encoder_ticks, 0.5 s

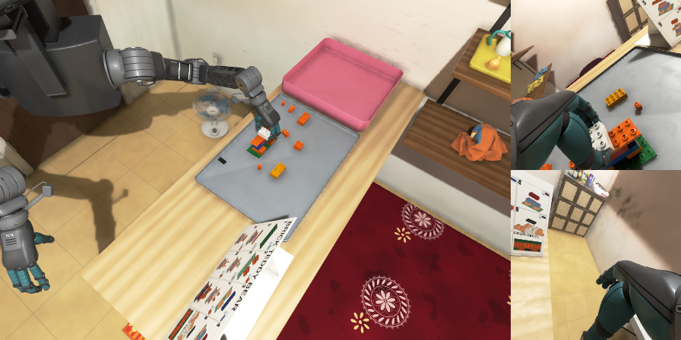R joints 96 15 -82 80 -119 84 -116, 637 11 1011, 0 0 -100, 100 0 0, 96, tips 15 -12 123, 21 106 124, 4 106 125, -13 107 122. L joints -44 31 76 123 54 -83 9, 210 674 872, -2 1 -100, -77 -64 0, 42, tips 15 -16 124, 23 -73 125, 7 -72 125, -10 -43 55. Torso joints 228. Base. Camera 950 424 1781, -53 16 -83, 21 98 5
3143,2224,1112,2955,694,3002,727,96,15,-12,123,21,106,124,4,106,125,-13,107,122,1544,2397,2910,3448,2662,1102,2152,42,15,-16,124,23,-73,125,7,-72,125,-10,-43,55,228,0,0,2048

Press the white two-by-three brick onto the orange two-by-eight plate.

3143,2228,1112,2960,695,3004,727,96,15,-12,123,21,106,124,4,106,125,-13,107,122,1541,2384,2899,3450,2659,1106,2149,26,18,-52,113,22,-54,121,6,-56,120,-10,-43,56,228,0,0,2048
